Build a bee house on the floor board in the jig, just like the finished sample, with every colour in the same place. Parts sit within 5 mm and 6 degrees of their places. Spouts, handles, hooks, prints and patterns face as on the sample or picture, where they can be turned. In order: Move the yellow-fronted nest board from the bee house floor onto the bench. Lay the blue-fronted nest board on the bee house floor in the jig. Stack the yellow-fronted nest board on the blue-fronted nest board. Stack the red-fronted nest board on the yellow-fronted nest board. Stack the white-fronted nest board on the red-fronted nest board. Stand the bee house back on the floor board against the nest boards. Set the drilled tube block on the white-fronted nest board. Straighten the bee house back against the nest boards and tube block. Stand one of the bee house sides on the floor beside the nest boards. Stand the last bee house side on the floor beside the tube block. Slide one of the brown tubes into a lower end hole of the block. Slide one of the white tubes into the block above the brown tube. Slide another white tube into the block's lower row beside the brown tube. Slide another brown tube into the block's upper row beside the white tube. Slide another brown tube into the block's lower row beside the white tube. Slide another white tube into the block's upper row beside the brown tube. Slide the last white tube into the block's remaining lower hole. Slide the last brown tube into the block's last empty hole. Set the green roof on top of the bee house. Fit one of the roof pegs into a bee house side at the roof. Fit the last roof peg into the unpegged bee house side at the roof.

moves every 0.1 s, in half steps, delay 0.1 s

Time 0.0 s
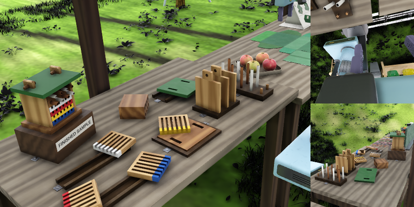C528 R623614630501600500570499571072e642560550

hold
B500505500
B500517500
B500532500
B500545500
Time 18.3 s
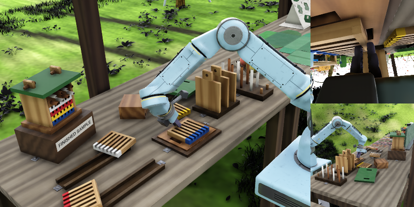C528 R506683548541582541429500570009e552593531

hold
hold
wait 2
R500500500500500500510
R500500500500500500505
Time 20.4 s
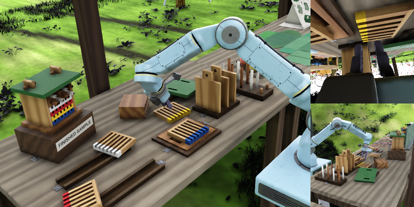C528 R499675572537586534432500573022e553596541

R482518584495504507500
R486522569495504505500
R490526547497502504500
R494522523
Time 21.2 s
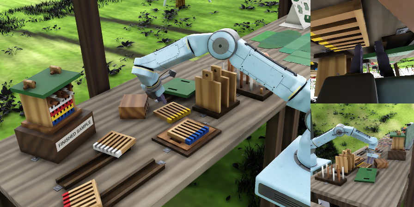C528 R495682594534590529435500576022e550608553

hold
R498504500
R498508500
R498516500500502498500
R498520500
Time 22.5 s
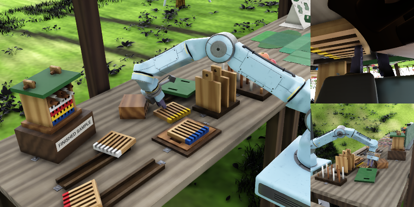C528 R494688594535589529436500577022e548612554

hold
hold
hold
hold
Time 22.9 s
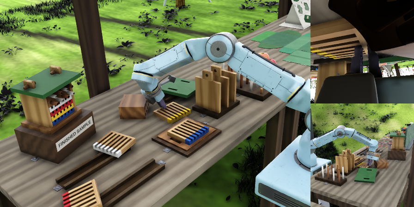C528 R494688594535589529436500577009e548612554

hold
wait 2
R500494500
R500486498
R503472492
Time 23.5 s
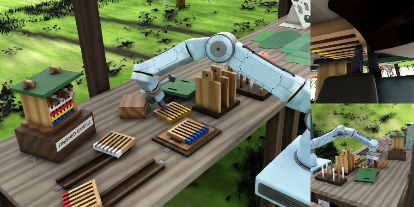C528 R494687594535589529436500577009e549611554

R509460485
R516450466500498500500
R521450447500496500500
R529454428500494500500
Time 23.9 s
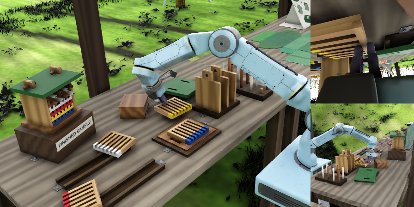C528 R496680590534589529435500576009e551605551

R533462416
R533472412498496500500e534446467
R532482408498496500500e532452467
R534488406498496500500e528458464
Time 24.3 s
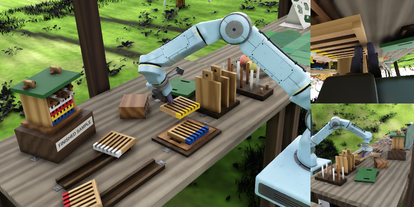C528 R503672573533590530433500574009e559591543

R535494404e524462464
R534500406500498500500
R531504416500496500500
R526510433
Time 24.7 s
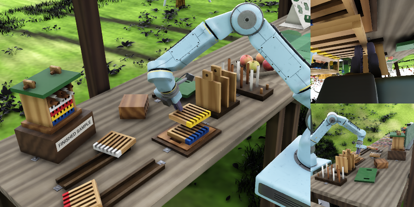C528 R510670552531590530431500572009e564582535

R516512454
R506514475
R502510490
R498506498
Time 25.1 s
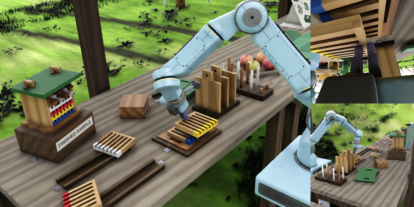C528 R514673541531590531430500571009e565580531

hold
hold
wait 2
R497500504
R495502507
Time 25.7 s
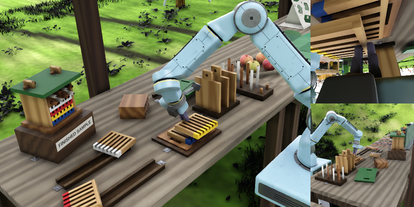C528 R513674541531590531430500571009e565581531

R490506510
R485510514500498500500
R481510517
R479510519
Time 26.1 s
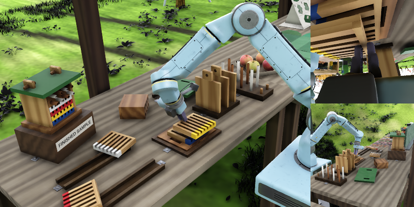C528 R511675543531590531430500571009e563583532

R481512517
R484512513
R488510508
R495510503
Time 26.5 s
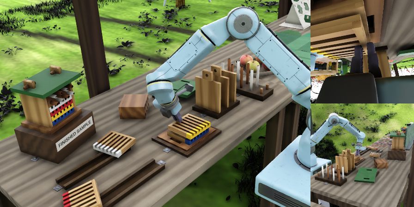C528 R507677547531590531429500571009e560586534

R500506502
hold
hold
R500500500
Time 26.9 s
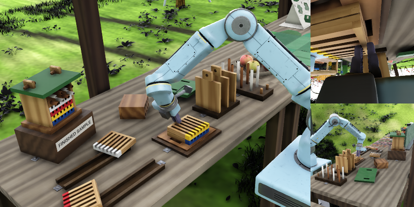C528 R507679548531590531429500571009e559587535

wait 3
R500500500500500500510
R500500500500500500505
hold
hold
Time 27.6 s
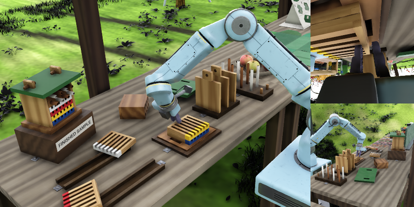C528 R507679548531590531429500571014e559587535

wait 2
R500494500
R498486498500498500500
R493470493500494500500
R487458484502488498540
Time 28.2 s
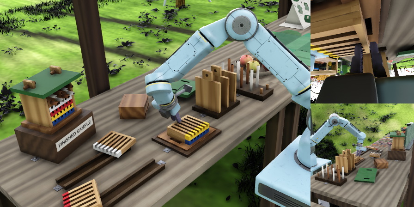C528 R506677548531590531429500570014e559586534

R473456471504480499540
R458462460507472497540
R449470453509466497540
R446476446511464498529
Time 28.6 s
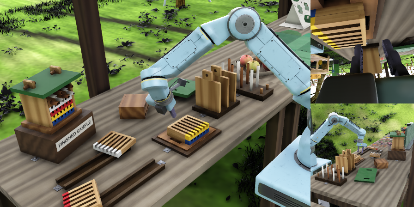C528 R501669542527589538420499559042e559585528

R447484444511462498500
R445490442509462497500
R445494442509464497500
R443498442509464497500
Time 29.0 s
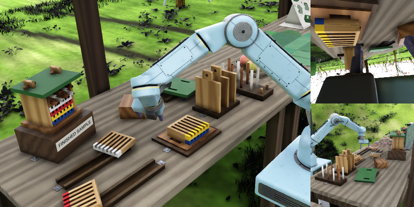C528 R489664530517585550406498535071e554587519

R445502442508464499500
R447502444508464499500e475526465
R447504444509462497500e475528465
R447506444509464497500e476528461
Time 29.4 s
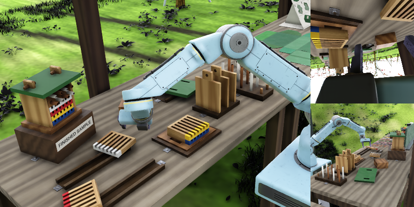C528 R477664517503581558400498508071e548593510

R447506442508464499500e478528460
R447508440508462499500e480530462
R451508443509464497500e482530464
R451508445509464497500
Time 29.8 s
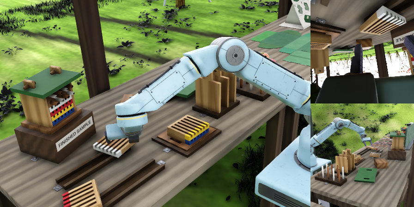C528 R465666504487577562402500480071e543599501

R449510445510464500500
R451510443510464500500
R453510443509464497500
R452512447509464497500
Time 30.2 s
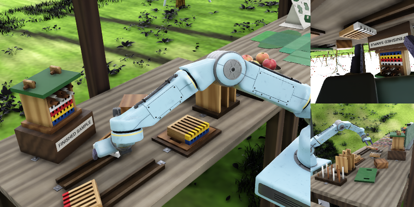C528 R454668491472573562411504455071e539606493

R450512447508462499500
R452512447508462499500
R452512447509464497500
R450514447509464497500
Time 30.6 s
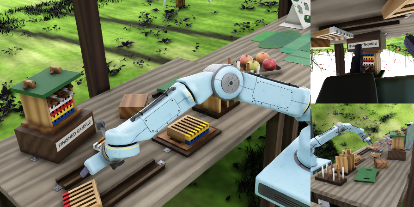C528 R444670480457570557427510432071e537614487

R454516450506464499500
R459516454506466499500
R470520464506474499500
R482524477504482499500
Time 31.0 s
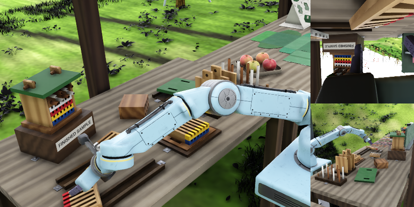C528 R434673469444567548447516416071e534623481

R492520488502490500500
R498514498
R500506500500498500500
hold
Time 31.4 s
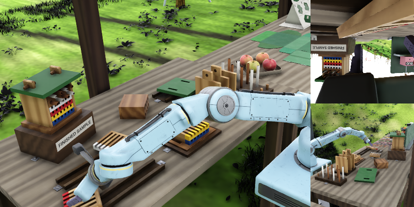C528 R431677466440567545455518413071e533627480

hold
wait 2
R500502502
R500506502
R500510500502500500500
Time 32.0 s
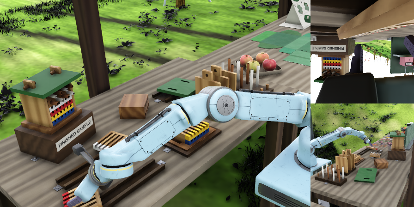C528 R431678466440567544455518412071e533627481

R502512500e497506506
R502514500502500502500
R499514504
R500512500
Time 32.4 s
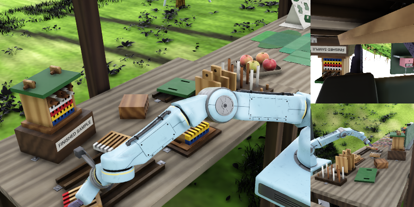C528 R431681466439566545455519413071e532628481

R500510500
R500508500
R500510500
hold
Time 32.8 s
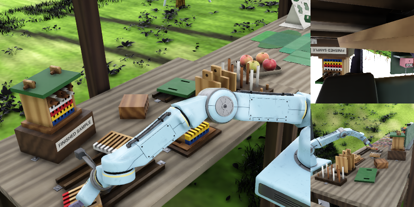C528 R431682466439565545455518413071e532628481

hold
R502510500496500499500
R504512503492500501500
R506514503487502502500
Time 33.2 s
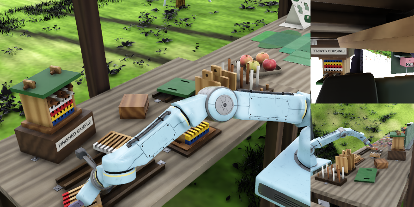C528 R431682466438565544455516412071e532627482

R510514504483502503500
R515514507479500503500
R519514507479500503500
R519512507486500500500
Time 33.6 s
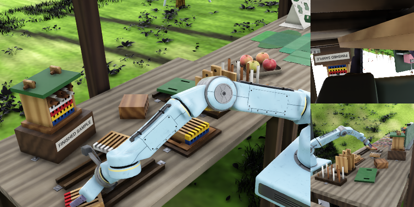C528 R433683468436568535454501411071e533622488

R523510506494498499500
R521508506504496503500
R519506505511496508500
R517506505513494508500
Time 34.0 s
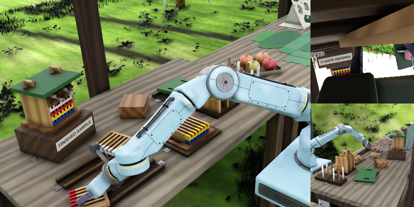C528 R437683469431565532455497411072e535614492

R521508508513492506500
R527508511508492499500
R531510511503490492500
R532510514498490487500e508476534
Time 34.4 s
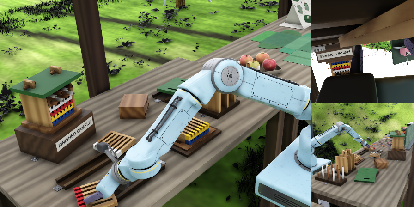C528 R442682470428561532460501408072e538610492

R536510514498492487500e508476536
R536510516498492487500e511476532
R532510514498492487500
R523510510498494489500
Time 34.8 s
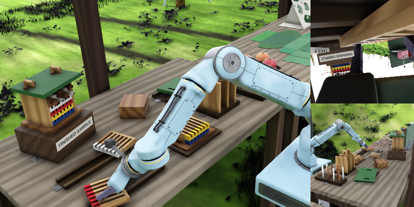C528 R449683473430567525467501406072e540604499

R515510507499496492500
R510508504
R504504503
R502498500498500498500
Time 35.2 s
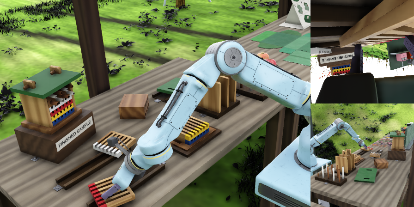C528 R452683474432570523469501405071e542601502

R502488500
R500476500
R500470500500500500500
R500478500
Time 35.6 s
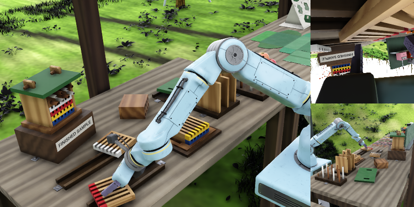C528 R452679474432570522469500405071e543600503

R500486500
hold
R500496502
hold
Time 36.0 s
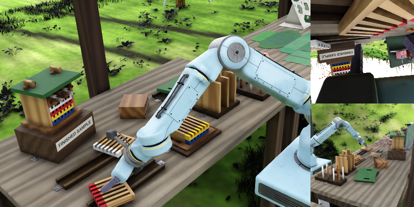C528 R452677474433570522469500405071e544598503

R500500500
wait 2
R502500498498506500460
R507500497498512498460
R511498496497520495460
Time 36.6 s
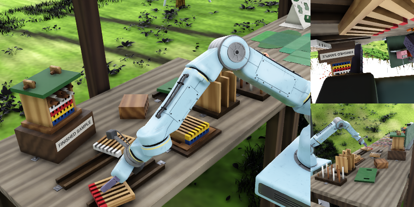C528 R452676474433571523468500405071e544598503

R515496494495528495460
R517496493495534495471
R520496491495538493500
R520496491495538493500
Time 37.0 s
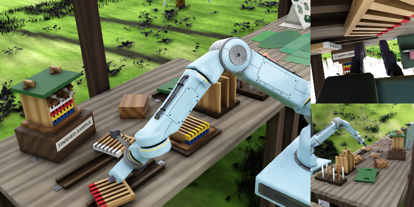C528 R456676473443574535446498416022e544599496

R522496492495536493500
R522496492495536493500
R520496489495536493500
R520496489495536493500
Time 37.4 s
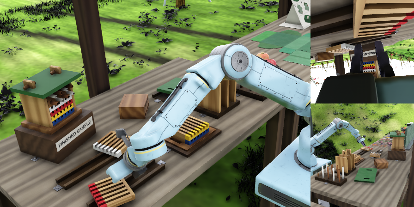C528 R460675471457578545425498434022e543602490

R520498491497534493500
R515508493497528493500
R511518494497520495500e487522494
R504518499498510498500
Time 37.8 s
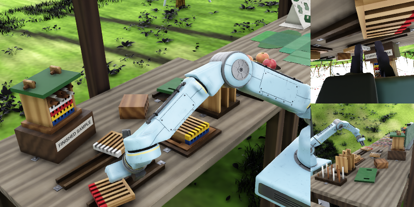C528 R464675469471581551413499451022e542604486

R502516500500504500500
hold
hold
R500500500
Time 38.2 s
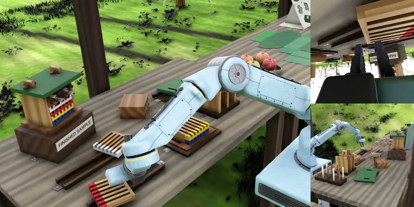C528 R465678469474582551410500456022e541607486

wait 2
R498504502
R495508505
R491514507502498500500
R491520507
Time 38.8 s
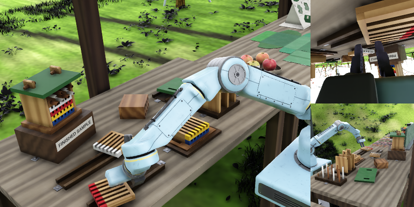C528 R464679469474582551410500456022e540607487

R493520505
R495516503
R498510502
R500508500
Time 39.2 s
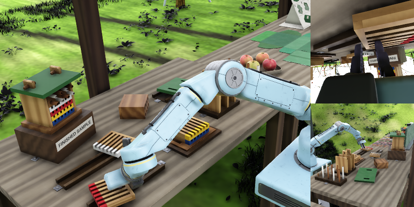C528 R463683470474581552411500455022e539610486

hold
hold
R500502500500500500478
hold
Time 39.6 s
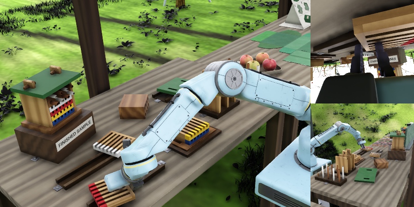C528 R463684470473581552411500455022e538610486

hold
hold
hold
hold
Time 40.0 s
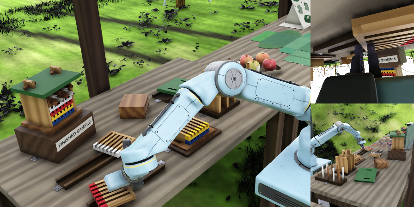C528 R463684470473581552411500455009e538610486

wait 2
R500494500
R500484500
R502470502500504500500
R505462507500512500500
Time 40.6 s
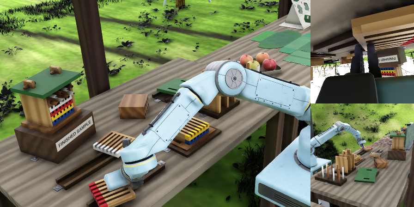C528 R463682470474581552411500455009e539610486

R509464510500522500500
R512472514502530500500
R513478516502536500500
R517480519500538498500
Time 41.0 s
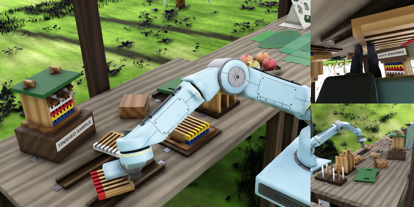C528 R465675472482581555405500469009e540608485

R517480519500538498500
R517482521500540500500
R519484521500540500500
R519484521500538500500
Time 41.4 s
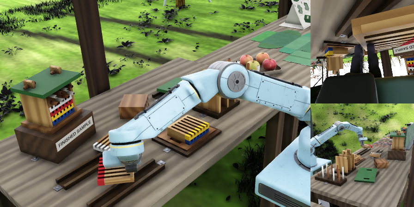C528 R469671477501581558400500501009e539610483

R519484519500538500500
R519486519502538500500
R519488521502538500500
R519490521500538498500
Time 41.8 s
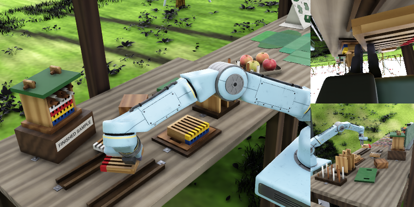C528 R473668481515581556404500527009e539611484

R519490519500538498500
R519492519500538500500
R521490520500538500500
R521492520500538500500e496498526
